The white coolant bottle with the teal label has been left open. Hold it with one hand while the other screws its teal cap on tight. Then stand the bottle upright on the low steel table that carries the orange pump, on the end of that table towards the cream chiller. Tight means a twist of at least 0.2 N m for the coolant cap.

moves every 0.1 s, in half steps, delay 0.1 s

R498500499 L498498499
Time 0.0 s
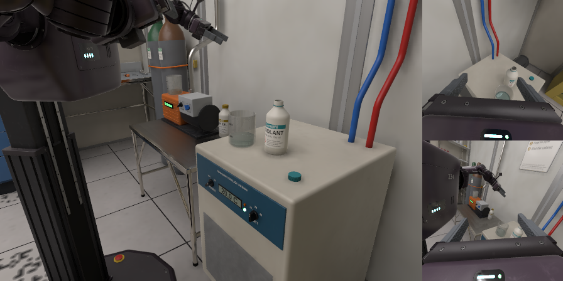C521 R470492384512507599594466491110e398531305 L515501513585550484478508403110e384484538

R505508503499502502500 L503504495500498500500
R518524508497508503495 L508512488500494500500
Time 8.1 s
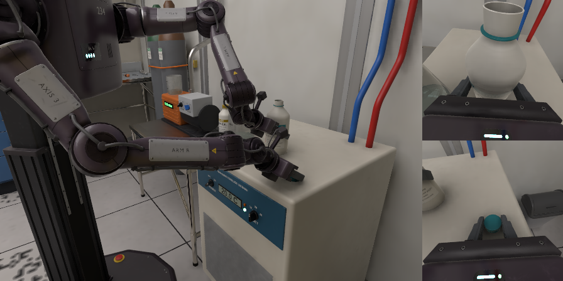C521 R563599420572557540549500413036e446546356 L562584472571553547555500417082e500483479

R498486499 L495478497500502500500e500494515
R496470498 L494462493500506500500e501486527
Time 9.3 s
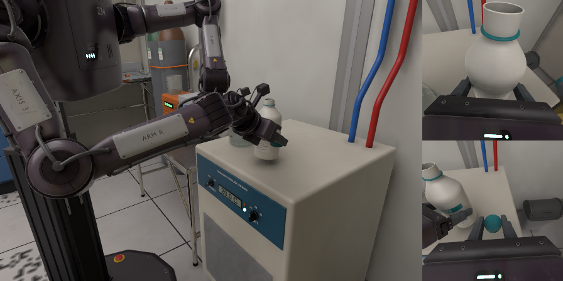C521 R546567417568557546556500417036e437548341 L548578448585553503504500400082e497476495

R451442491500492500500 L464496448500534500500e483528565
R451444493500492500500 L465496451498534499500e481536561
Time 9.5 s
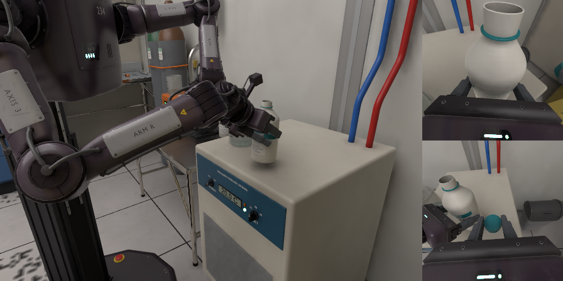C521 R541561415567557548559500419036e436548339 L544578442584554493491500400082e496475498

R448444494500492500500 L466494449498536499500e484532545
R445444490500492500500 L465494447499536497500e490528526
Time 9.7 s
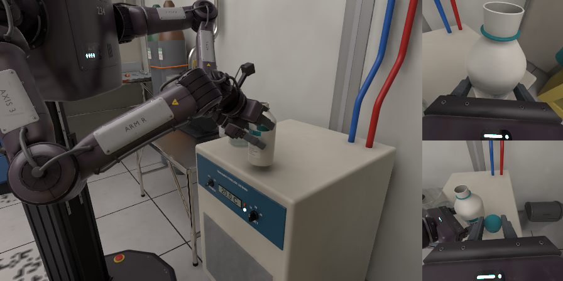C521 R536555415566556550561500421036e434548337 L541577437582554482479500402082e493479506

R444446488500492500500 L462494443499536497500e494522513
R444448488501490503500 L462496443499536497500e500516504
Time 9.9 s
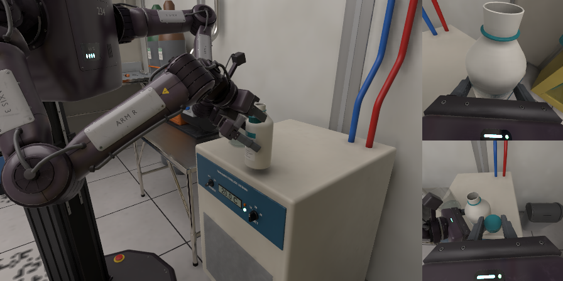C521 R530549414564556552563499423036e433548335 L537577431579553471466500406082e492482509

R450456490501492503500 L464496448498534499500e499512506
R457464493500494500500 L465496455498530499500e497514507
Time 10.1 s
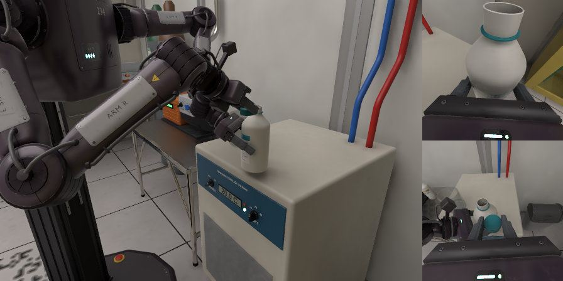C521 R524543412562556554566500425036e433547334 L533577425575553461453501412082e492484510

R469472497500494500500 L474496466498522499500e496516509
R477480498 L482496476500516500500e497510507
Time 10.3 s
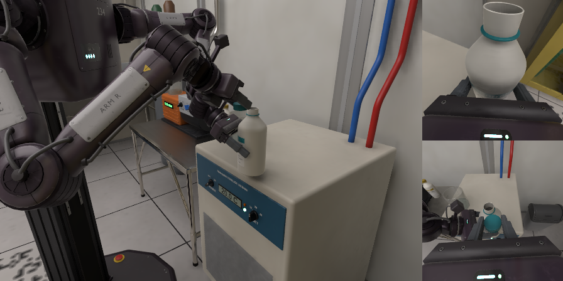C521 R520540412561556555567500426036e434546332 L530577421571553453444500417082e491486511

R487490499 L489496486e497504503
hold
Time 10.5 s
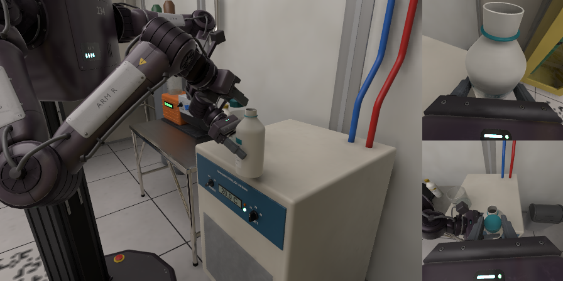C521 R518538411561557556568500427036e434545332 L529577419568553450440500420082e491487511

R498498499500498500500
hold
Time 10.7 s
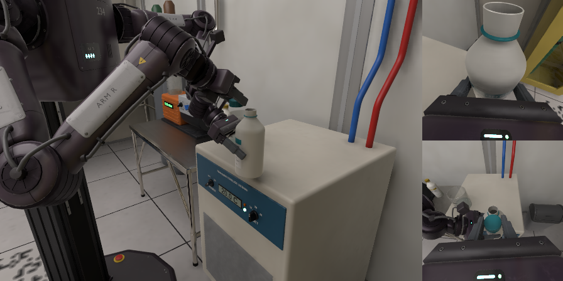C521 R518538411560557556568500427036e434545332 L529577418568553450440500420082e491487511

L497496501
hold
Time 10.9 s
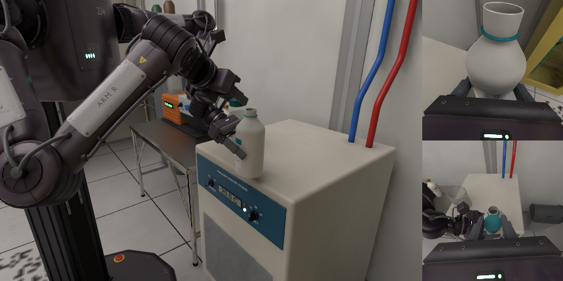C521 R518538411560557556569500427036e435545331 L529577418568553450440500420082e491487511

hold
hold
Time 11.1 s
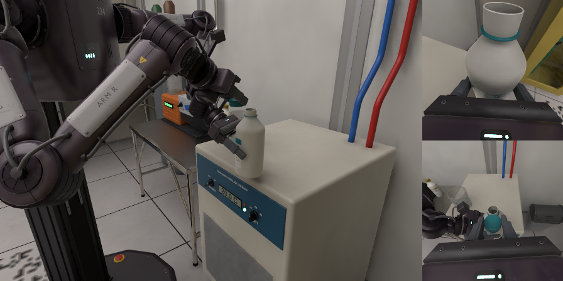C521 R518538411560557556569500427036e435545331 L529577419568553450440500420082e491487512

R496498500
hold
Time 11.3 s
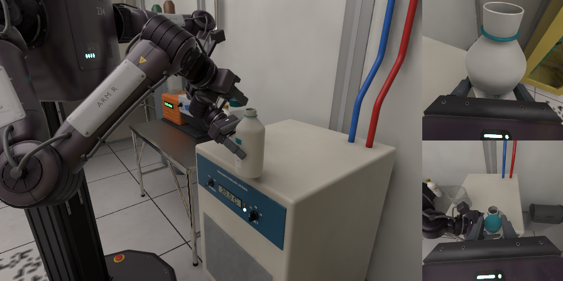C521 R518538411560557556569500427036e435545331 L529577419568553450440500420082e491487512

hold
R513500515
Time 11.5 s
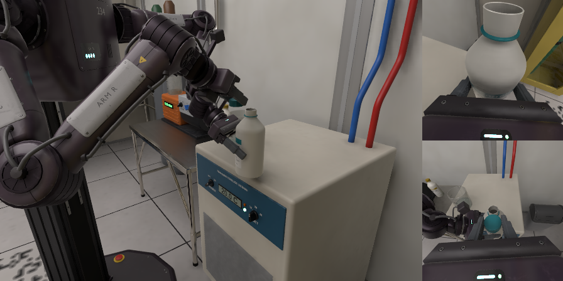C521 R518538411560557556569500427036e435545331 L529577419568553450440500420082e491487512

R532502530
R539504535
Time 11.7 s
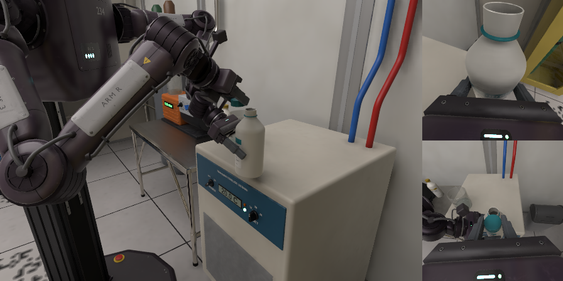C521 R520538414560557556569500427036e436545332 L529577418568553450440500420082e491487512

R536508532
R526510525
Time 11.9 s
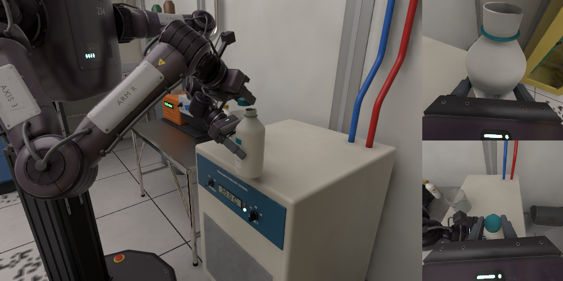C521 R525539418560557556569500427036e439544336 L529577419568553450440500420082e491487511

R515512516
R506510507
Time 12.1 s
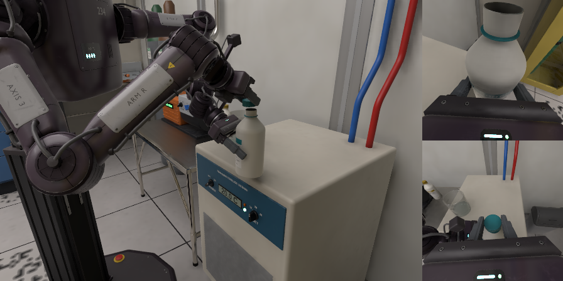C521 R528541420560557556569500427036e441544338 L529577419568553450440500420082e491487511

R499510502
R498510499
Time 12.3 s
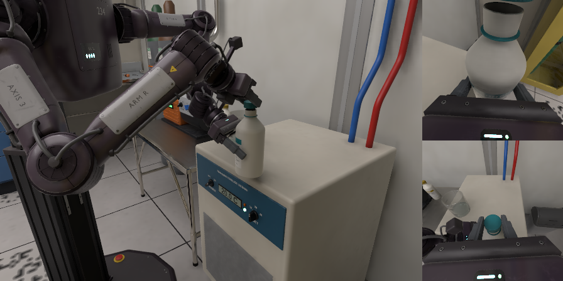C521 R529542421560557556569500427036e441544338 L529577419568553450440500420082e491487512

R498512499
R496514498
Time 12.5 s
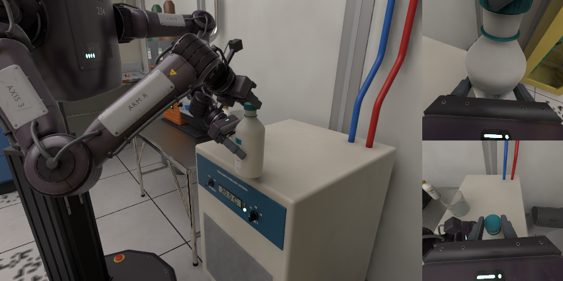C521 R529543421560557556569500427036e440545338 L529577419568553450440500420082e491487512

R496514498
R496506498
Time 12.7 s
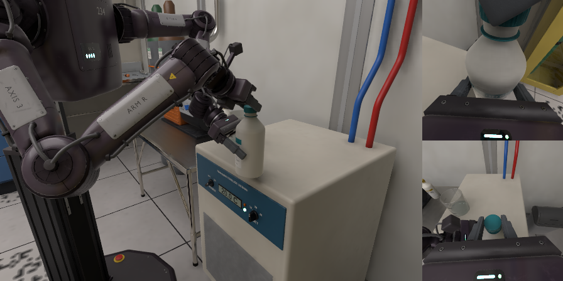C521 R529545421560557556569500427036e439545338 L529577419568553450440500420082e491487512

L496496498498500499500
hold
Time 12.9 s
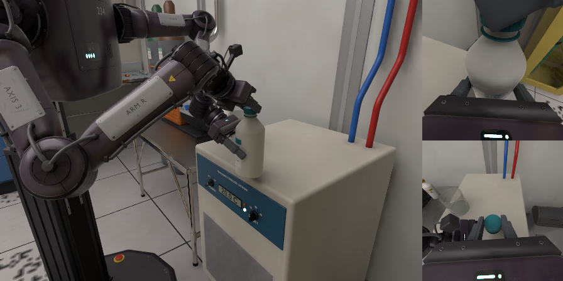C521 R529546421560557556569500427036e439546338 L529577419568553450440500420082e491487511

hold
R498498499500500500520
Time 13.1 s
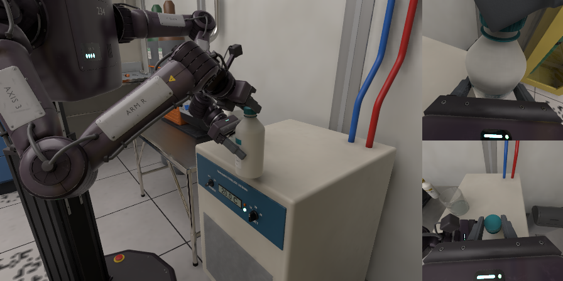C521 R529546421560557556569500427036e439546338 L529577418568553449440500420082e491487511

hold
hold
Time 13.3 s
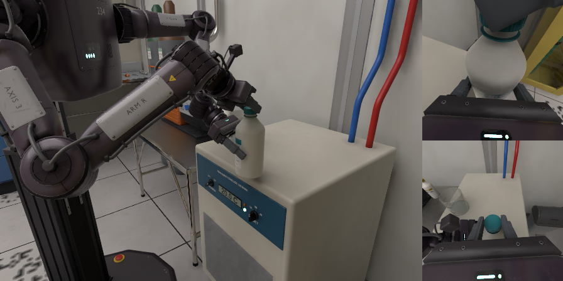C521 R529546421560557556569500427036e439546338 L529577418568553449440500420082e491487511

hold
hold
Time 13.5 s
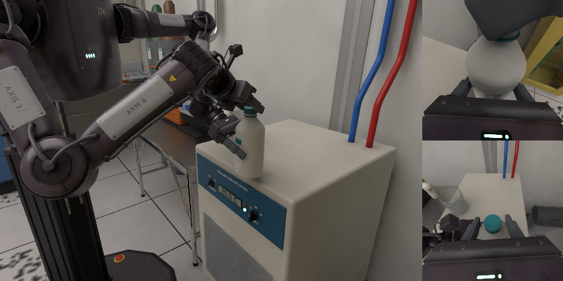C521 R529546421560557556569500427056e439546338 L529577418568553449440500420082e491487511

L497496501
hold
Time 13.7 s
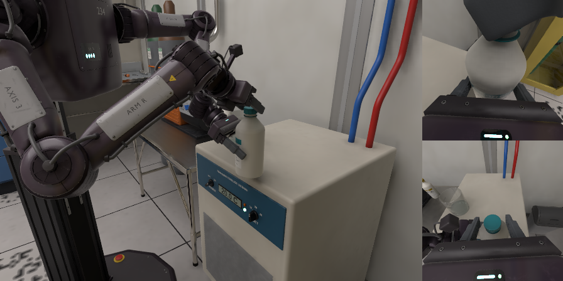C521 R529546421560557556569500427056e439546338 L529577418568553449440500420082e491487511

R496498500491496509500
R496498500483490518500
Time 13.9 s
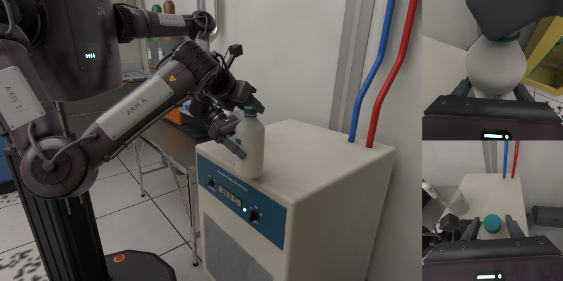C521 R528546421559558556569500428056e439546338 L529577419568553449440500420082e491487512

R498496499477488522500
R496498500473486525500e591420513
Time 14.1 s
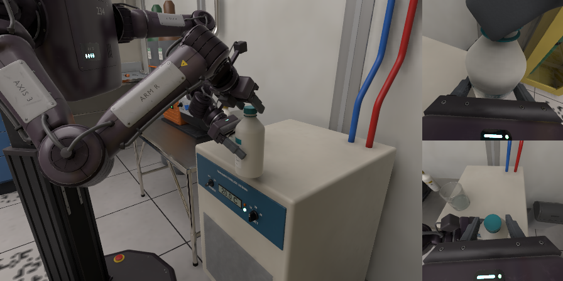C521 R529546421552567554572500431056e446542340 L529577419568553449440500420082e491487512

R493498501470484526500e594378482
R492498498469482525500e589348470
